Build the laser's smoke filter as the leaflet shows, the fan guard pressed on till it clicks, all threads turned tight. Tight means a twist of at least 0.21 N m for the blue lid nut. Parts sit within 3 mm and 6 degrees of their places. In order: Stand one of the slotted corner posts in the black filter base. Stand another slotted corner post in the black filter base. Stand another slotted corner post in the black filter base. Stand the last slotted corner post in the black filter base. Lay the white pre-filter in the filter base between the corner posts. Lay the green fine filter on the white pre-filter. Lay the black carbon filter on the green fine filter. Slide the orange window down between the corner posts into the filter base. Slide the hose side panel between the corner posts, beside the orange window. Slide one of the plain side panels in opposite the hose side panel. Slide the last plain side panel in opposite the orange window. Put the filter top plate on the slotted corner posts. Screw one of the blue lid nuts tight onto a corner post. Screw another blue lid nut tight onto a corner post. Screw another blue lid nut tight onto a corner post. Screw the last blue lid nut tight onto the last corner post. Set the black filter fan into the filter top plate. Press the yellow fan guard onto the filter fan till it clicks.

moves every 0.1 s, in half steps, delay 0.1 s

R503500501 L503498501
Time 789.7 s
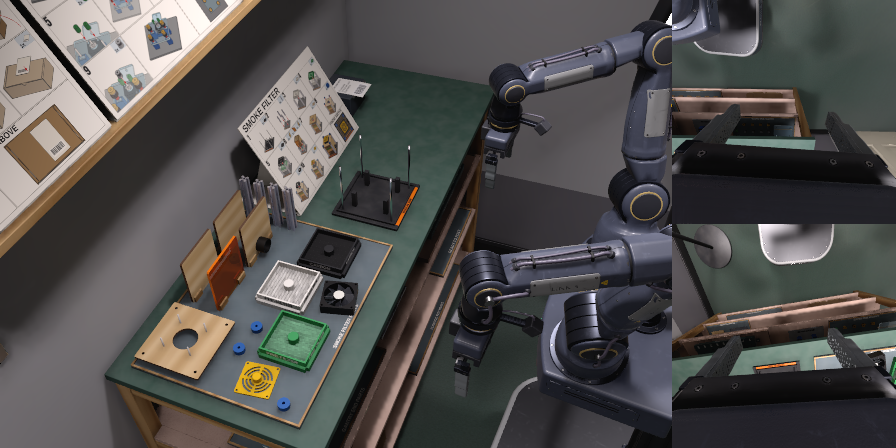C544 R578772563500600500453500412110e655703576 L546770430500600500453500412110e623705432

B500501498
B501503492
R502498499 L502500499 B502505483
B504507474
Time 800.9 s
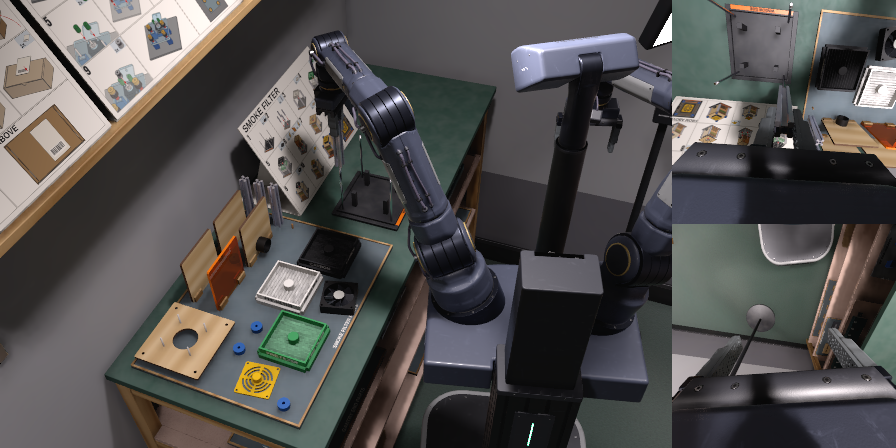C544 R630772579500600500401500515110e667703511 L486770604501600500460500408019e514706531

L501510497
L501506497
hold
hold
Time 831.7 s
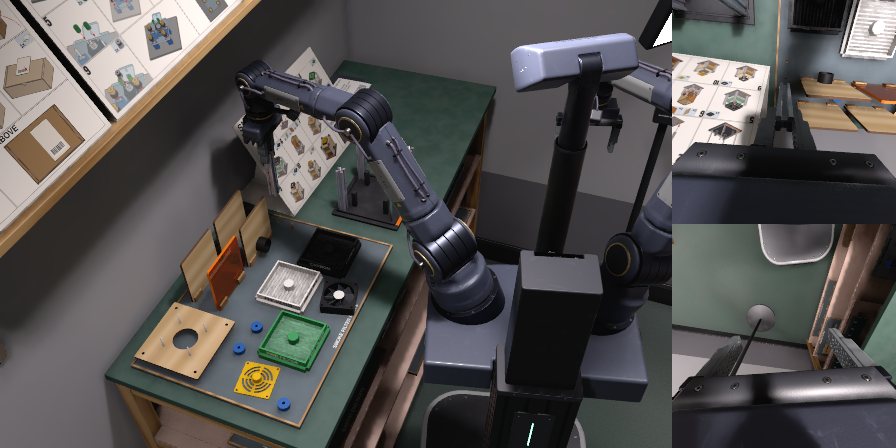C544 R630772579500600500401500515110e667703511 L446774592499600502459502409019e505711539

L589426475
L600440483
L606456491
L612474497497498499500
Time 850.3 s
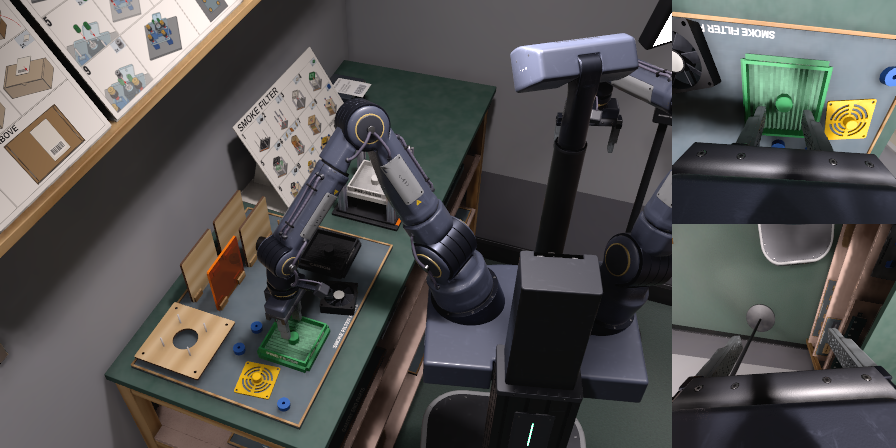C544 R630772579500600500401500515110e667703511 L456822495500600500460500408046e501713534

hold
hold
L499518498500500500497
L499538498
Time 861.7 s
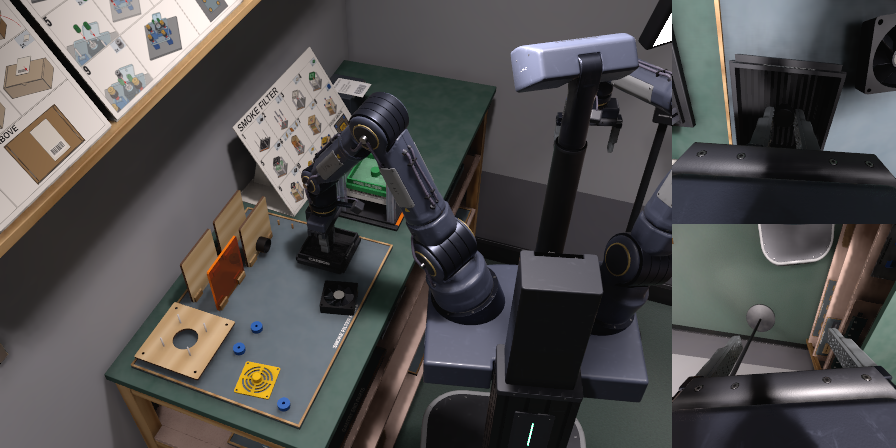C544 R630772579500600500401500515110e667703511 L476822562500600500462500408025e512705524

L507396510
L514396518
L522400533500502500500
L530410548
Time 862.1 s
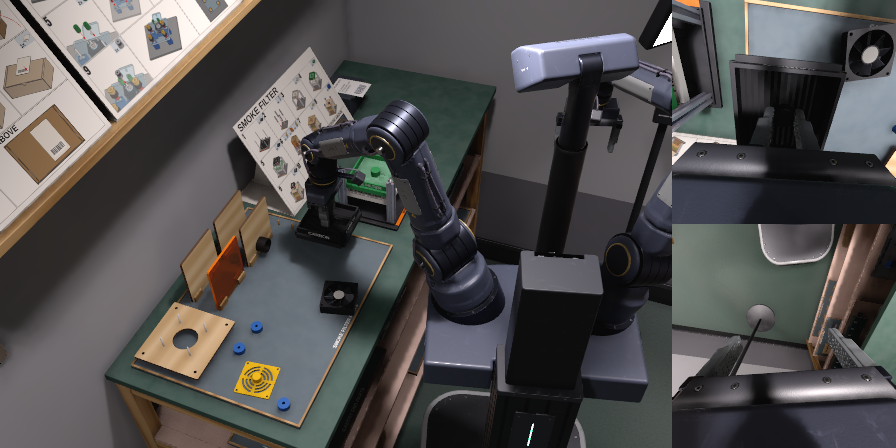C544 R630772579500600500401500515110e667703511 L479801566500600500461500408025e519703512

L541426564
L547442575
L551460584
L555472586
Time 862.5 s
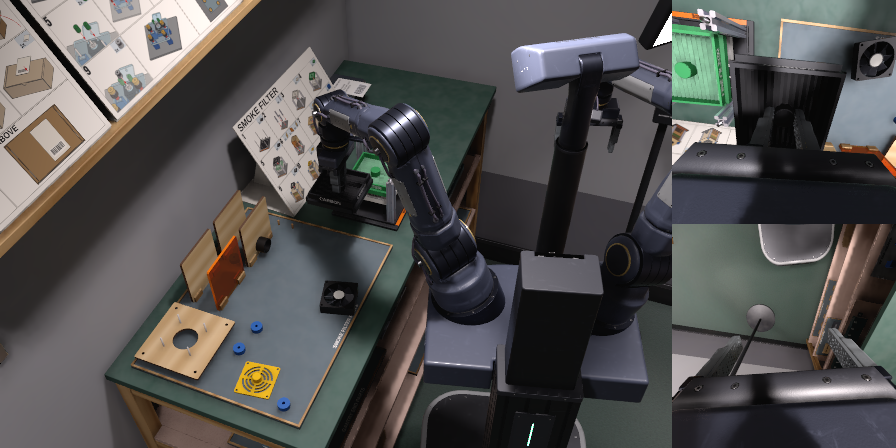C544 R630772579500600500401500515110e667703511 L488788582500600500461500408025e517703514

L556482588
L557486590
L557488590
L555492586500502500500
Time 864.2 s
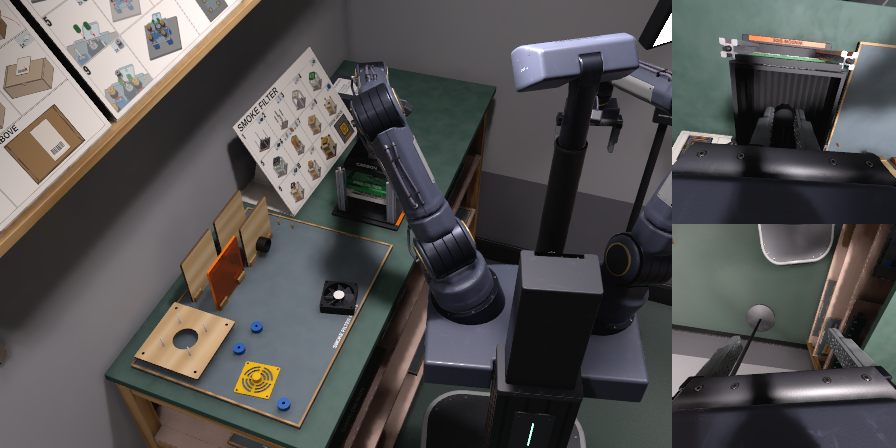C544 R630772579500600500401500515110e667703511 L509796614500600499460500408025e510710541

L501508497
hold
hold
hold
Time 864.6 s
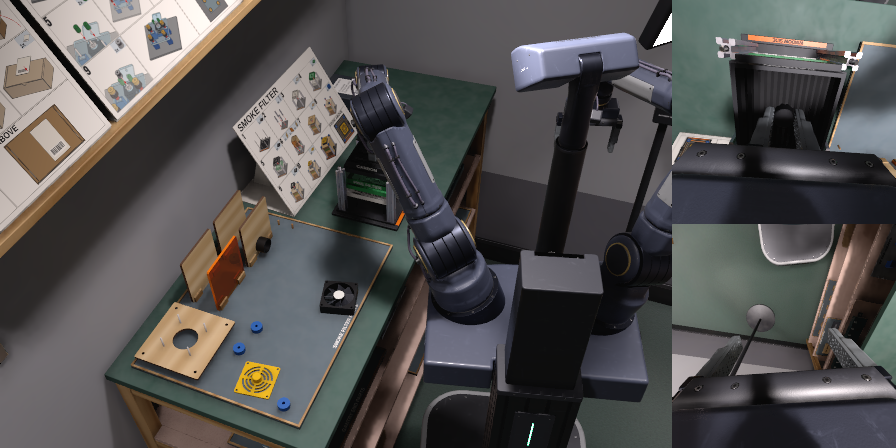C544 R630772579500600500401500515110e667703511 L509797614500600499460500408025e510710541

L501514497
L499530498
L499534498
L501526497
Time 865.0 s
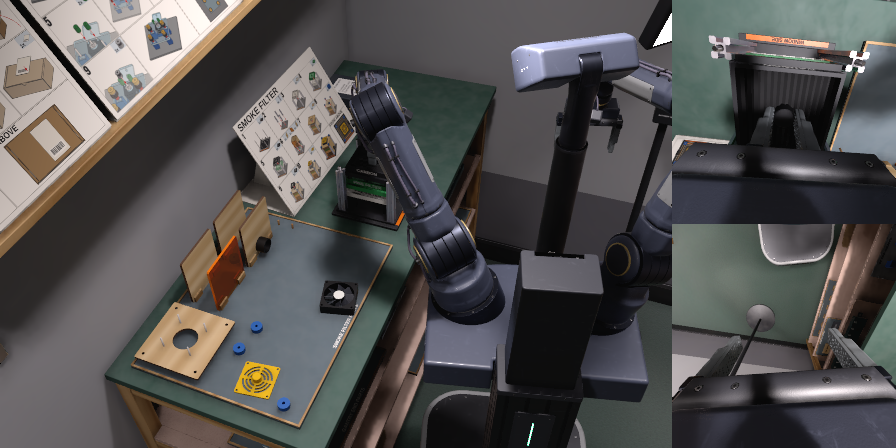C544 R630772579500600500401500515110e667703511 L509802614500600499460500408025e509711543

hold
L501502497
hold
hold
L501500497500500500515
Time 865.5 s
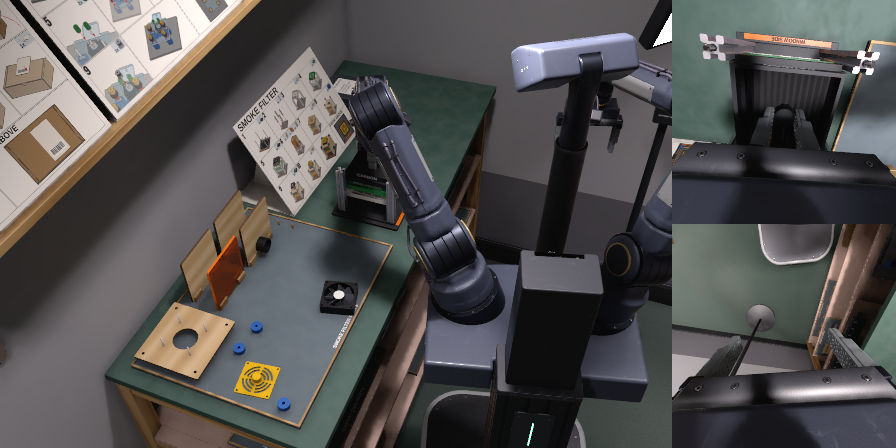C544 R630772579500600500401500515110e667703511 L509804614501600500460500408025e509711543

hold
hold
hold
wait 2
L501494497
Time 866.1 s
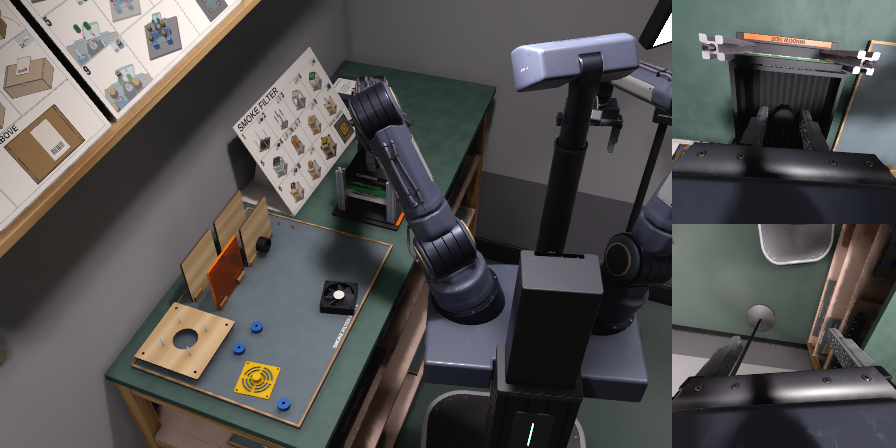C544 R630772579500600500401500515110e667703511 L509804614501600499460500408040e509711543

L501474497
L497456495500502500500
L475458475500514500500
L449474450500526500497
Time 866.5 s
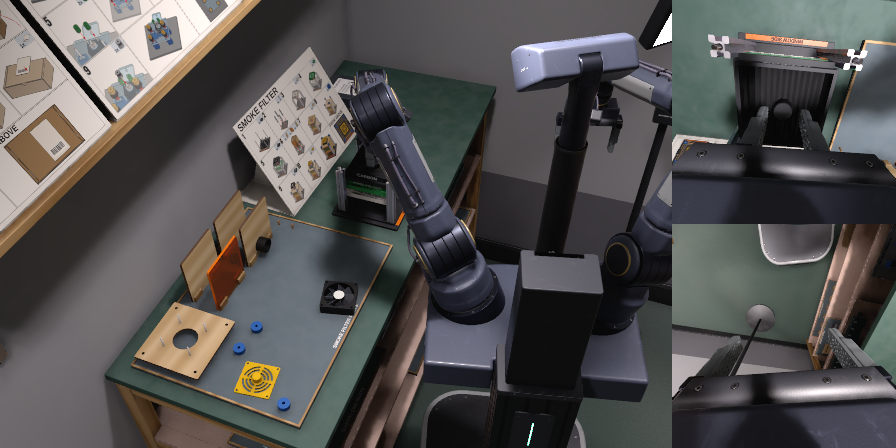C544 R630772579500600500401500515110e667703511 L507798612501600499457500410040e510710540

L430486437500534500500
L427492435500536500500
L427494435500536500500
L428494434500536500500
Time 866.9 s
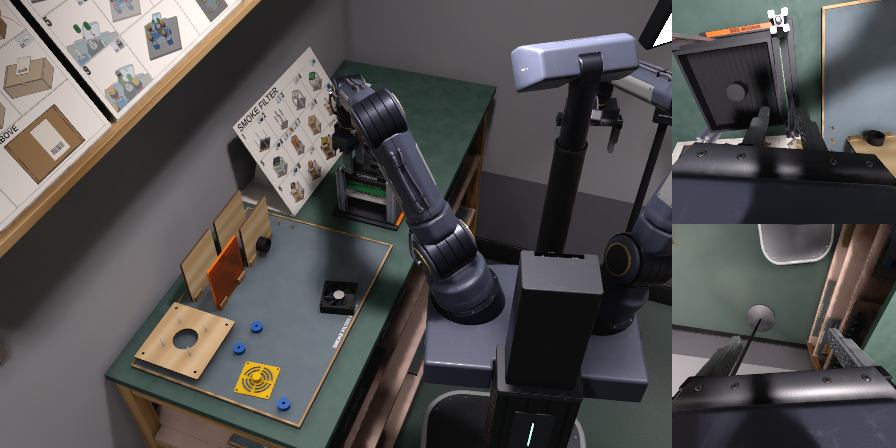C544 R630772579500600500401500515110e667703511 L492796599501600500436500423037e510707530

L428494434500536500500
L428494434501536502497
L427494435499536503500
L428492434498536501500
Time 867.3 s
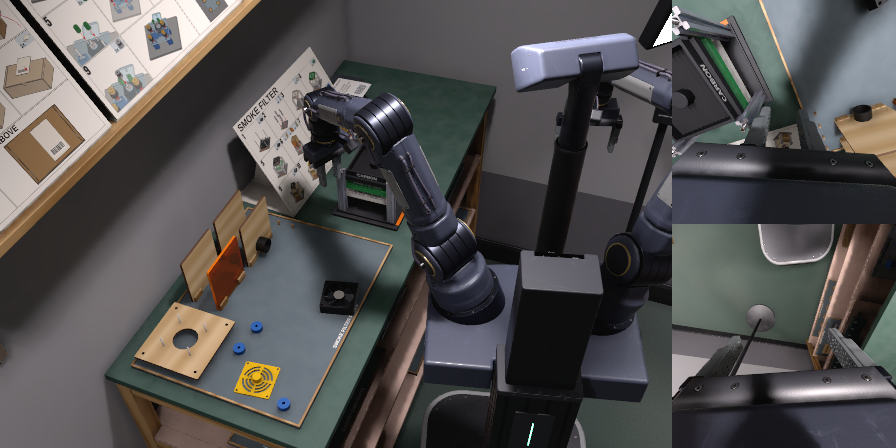C544 R630772579500600500401500515110e667703511 L476795586500600500418500443034e512705524

L428494434500536500500
L428494432500536500500
L428494434500538500500
L429492436500538500497
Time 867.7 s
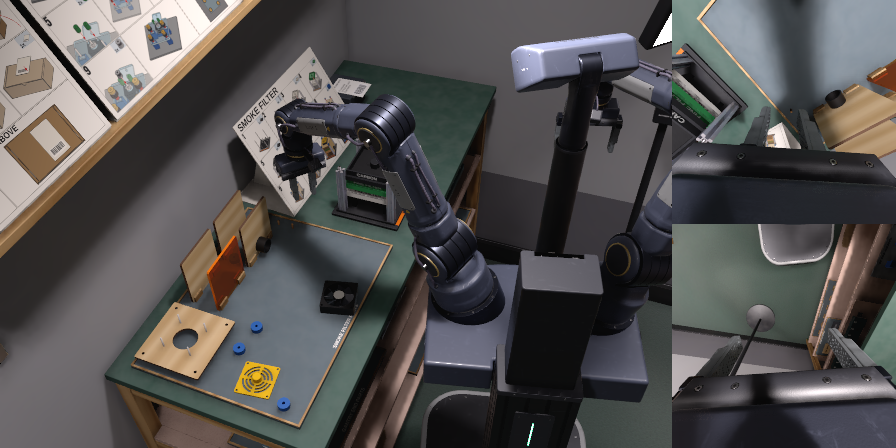C544 R630772579500600500401500515110e667703511 L460794573501600500406501466034e512705523

L426494433501536502500
L426494433499536503500
L428494434498536501496
L428492434500538500500
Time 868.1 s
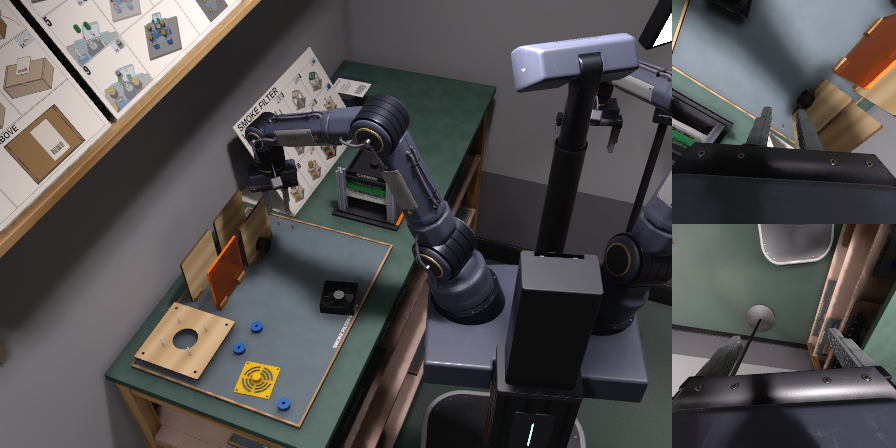C544 R630772579500600500401500515110e667703511 L445793560500600500400500492030e509707525

L428494434500538500500
L428494432501536502497
L428494432501536502500
L428494432501538502500
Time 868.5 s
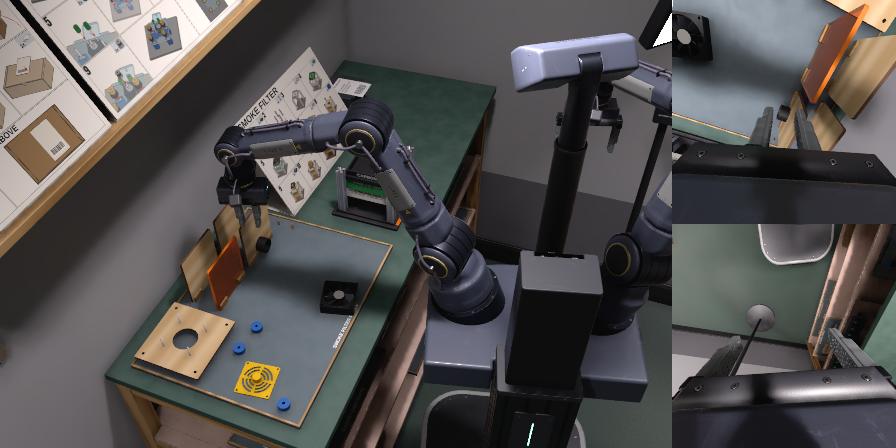C544 R630772579500600500401500515110e667703511 L429792546500600500402500518027e502711528

L431494439500536500500
L438496443498532501500
L461514462499520503500e467524493
L483528482501510502500e480514492
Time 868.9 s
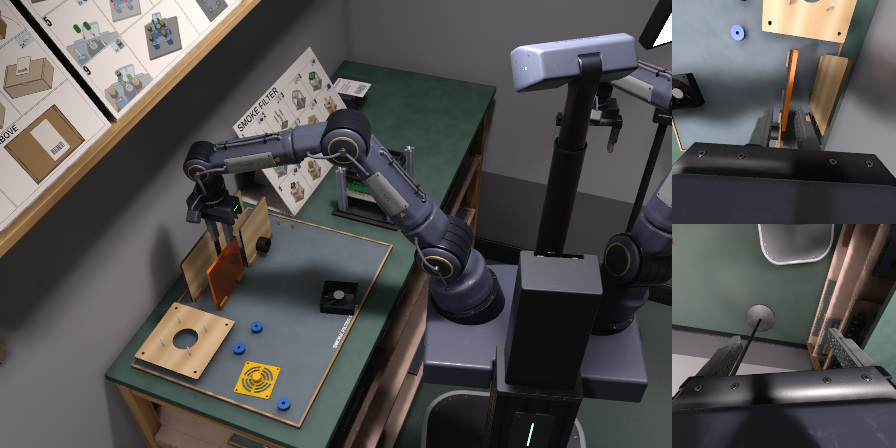C544 R630772579500600500401500515110e667703511 L416793536501600500408501539027e492717529

L497522495
hold
hold
hold
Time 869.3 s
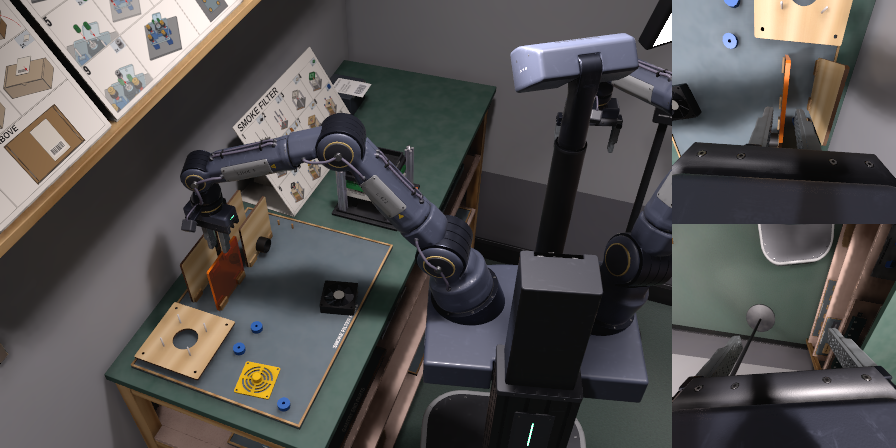C544 R630772579500600500401500515110e667703511 L416796535500600500409500540027e491718528

L502512499500500500492
L502528499500500500491
L502534499
L502526499
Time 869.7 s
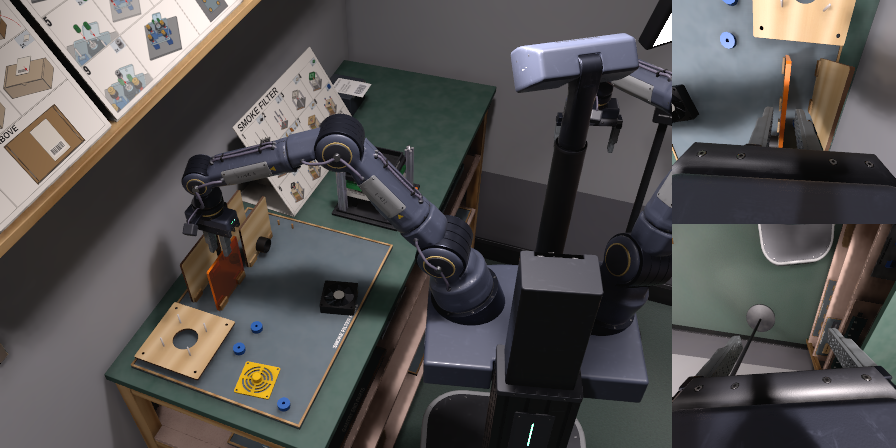C544 R630772579500600500401500515110e667703511 L415801535500600500409500540019e490719529

L504514498
hold
hold
L501498497500500500482
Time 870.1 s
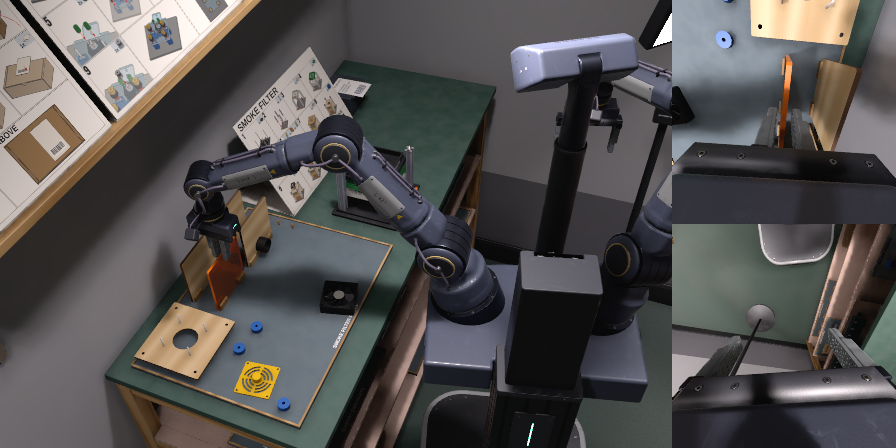C544 R630772579500600500401500515110e667703511 L416803535500600500409500540018e490719529

hold
hold
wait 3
L502476499
L507454501
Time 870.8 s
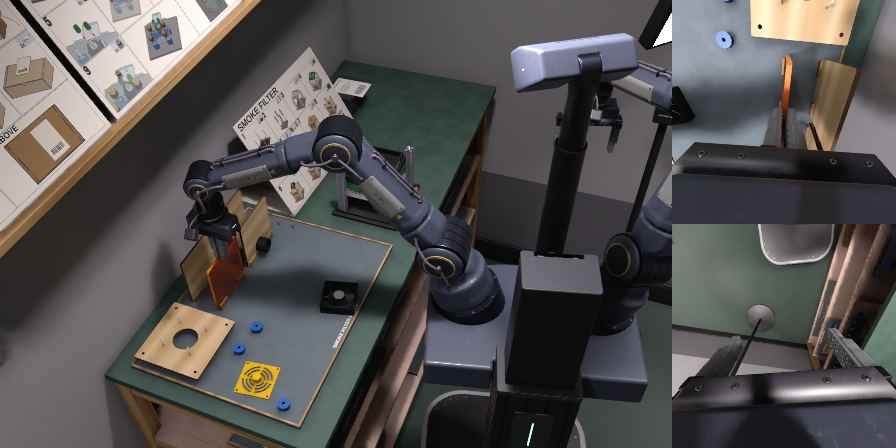C544 R630772579500600500401500515110e667703511 L416802535501600500409501540005e490719529

L527440517499500498500
L553442535498500496500
L573450552497500495500
L585456561499500494500
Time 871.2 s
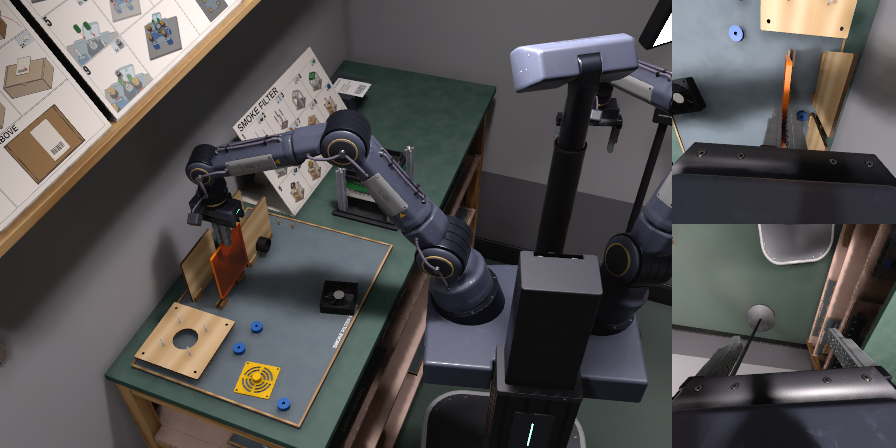C544 R630772579500600500401500515110e667703511 L423791540502600499409502540005e498713528

L586460563498500492500
L587460560498500492500
L588460564498500492500
L588462562498500492500
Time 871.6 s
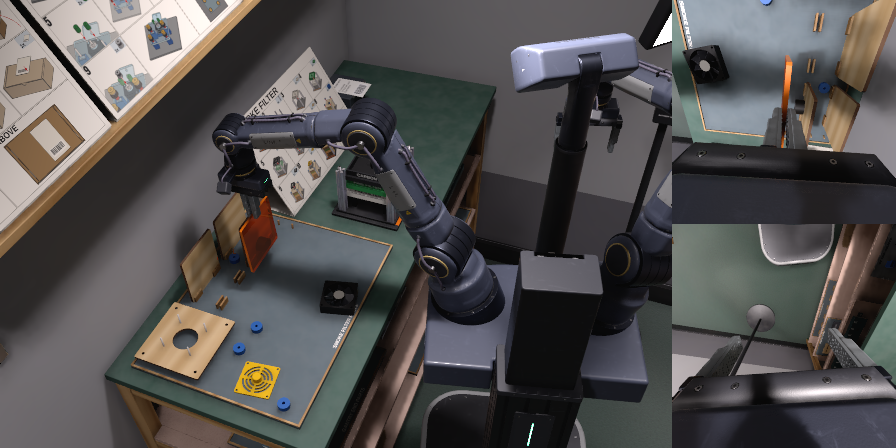C544 R630772579500600500401500515110e667703511 L441783554507600497409508540005e508707525

L588462562498500492500
L588462562498500492500
L588460562498500492500
L588460562496500493500
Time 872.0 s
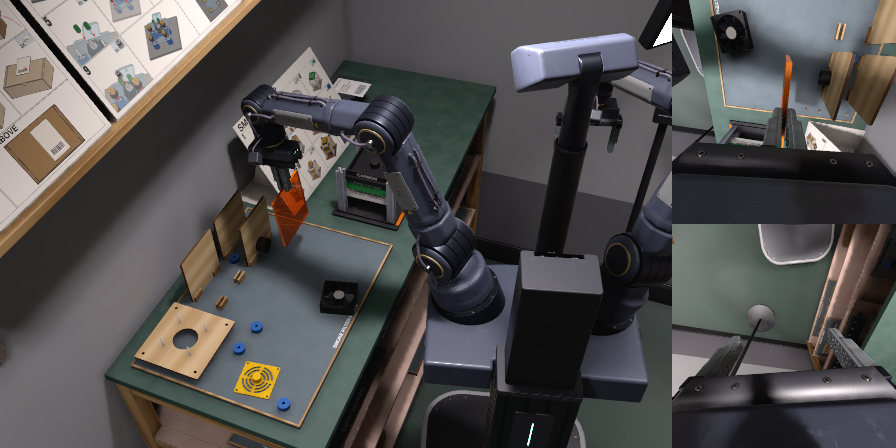C544 R630772579500600500401500515110e667703511 L462774569513599495409514540005e513705522

L587460560496500493500
L585460561498500492500
L588460562498500492500
L588460564498500492500
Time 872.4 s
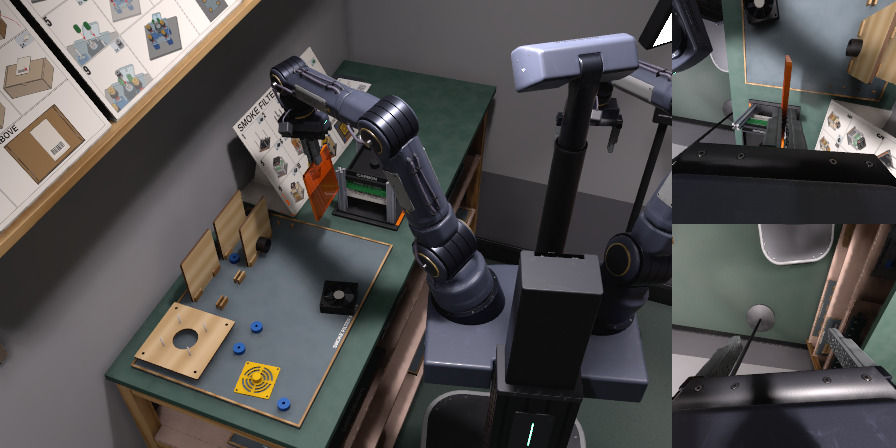C544 R630772579500600500401500515110e667703511 L478767580517598492410519539005e514705522

L586462563498500492500
L586462563498500492500
L588460562498500492500
L590460563498500492500
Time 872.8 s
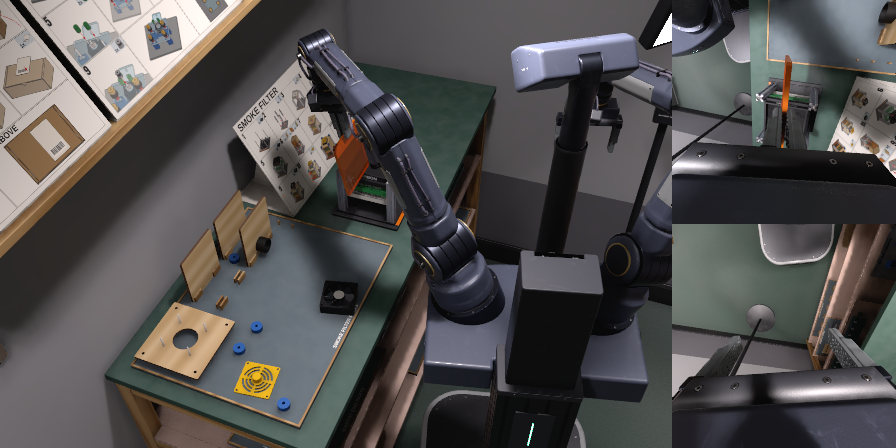C544 R630772579500600500401500515110e667703511 L496760593522597490411524539005e511706527

L590466563498500492500
L584478560498500492500
L565514545499500494500
L548548531500500496500
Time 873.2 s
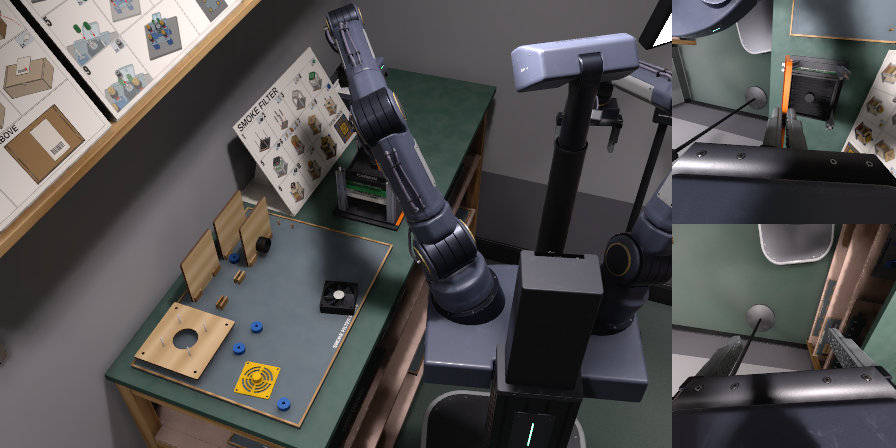C544 R630772579500600500401500515110e667703511 L514754606527596488412529539005e510709537

L525560514
L508548502
L499526498
hold
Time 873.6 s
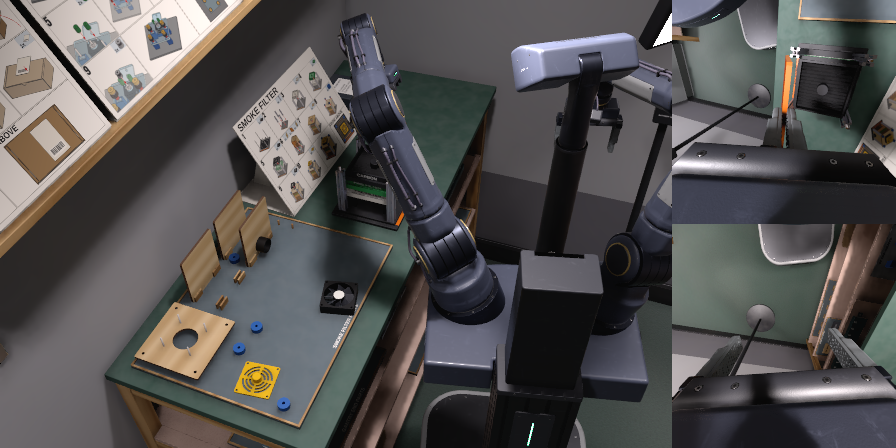C544 R630772579500600500401500515110e667703511 L518765609528595488413530538005e509709538

L501500497
hold
hold
L496504500
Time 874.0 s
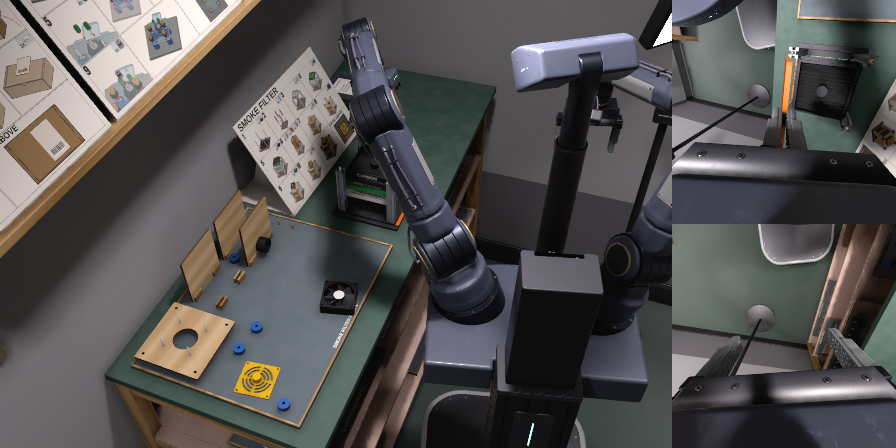C544 R630772579500600500401500515110e667703511 L518766609528595488413530538005e509709538

L490510503
L487510505499500498500
L488506504
L496504500
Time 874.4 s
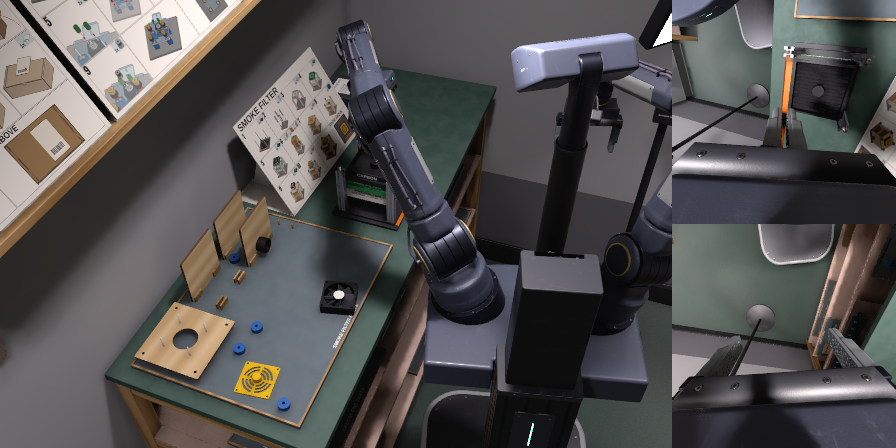C544 R630772579500600500401500515110e667703511 L516768611529595487413531538005e508710540

L503502496502500504500
L515498490507500512500
L526494486510500522500
L534494484513500529500
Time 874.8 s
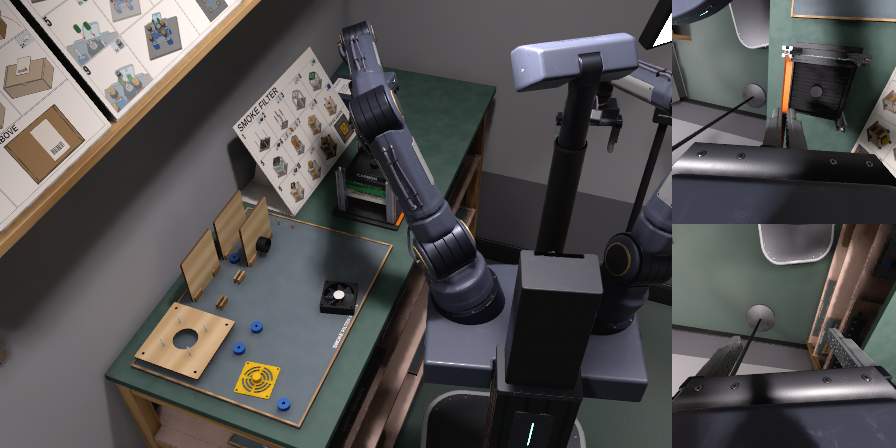C544 R630772579500600500401500515110e667703511 L519768609518598492410519540005e510708536

L534496484512500527500
L531498486510500524500
L526498489508500519500
L514498492504500512500
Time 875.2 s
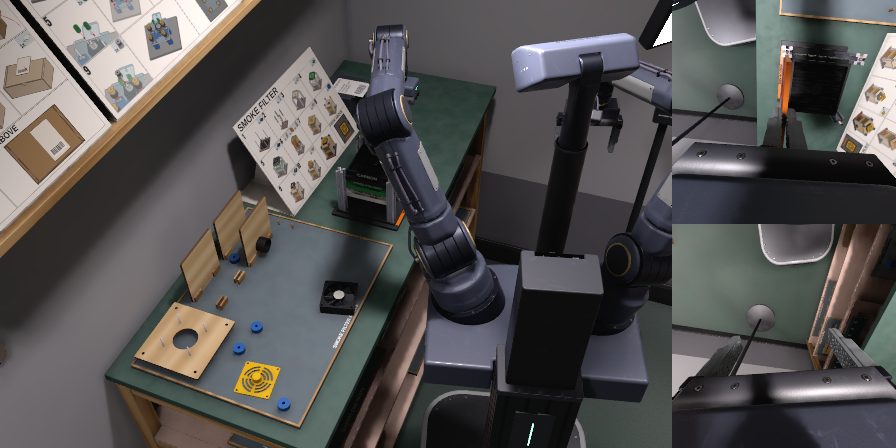C544 R630772579500600500401500515110e667703511 L524768607502600499408502540005e513706530

hold
hold
hold
L503520496
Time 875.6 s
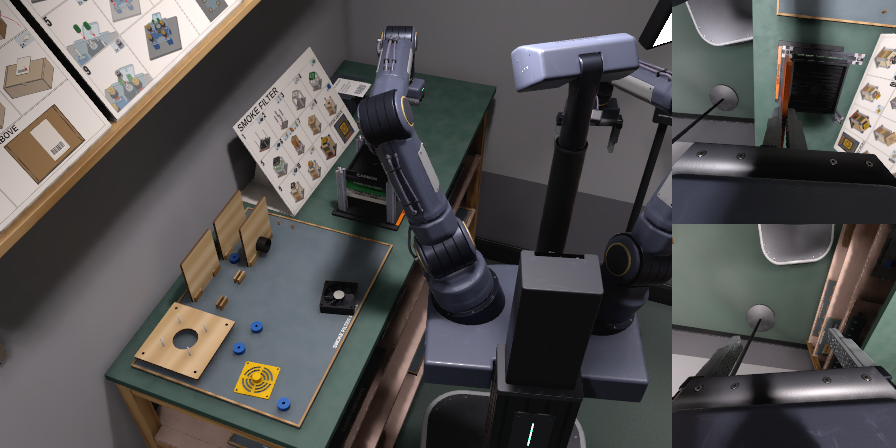C544 R630772579500600500401500515110e667703511 L525769607501600500408501540005e513706529

L503542496
L503558496
L501564497
L501568497
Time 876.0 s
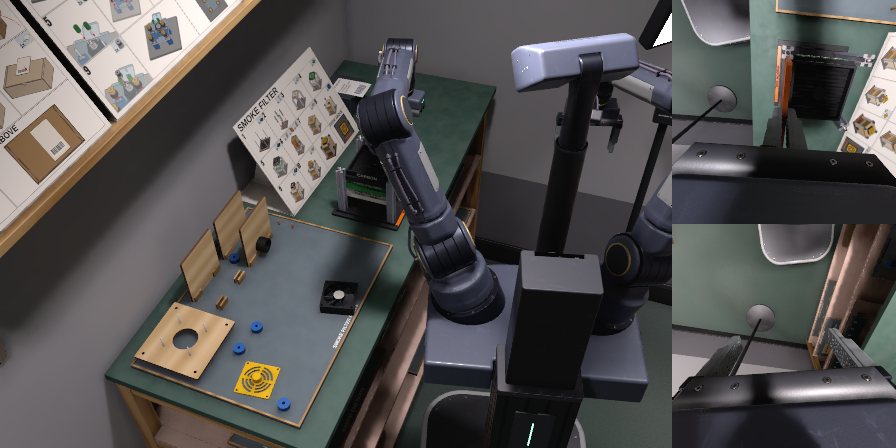C544 R630772579500600500401500515110e667703511 L525780607500600500408500540005e513706531

L501568497
L501570497
L501568497
L501556497e486510521
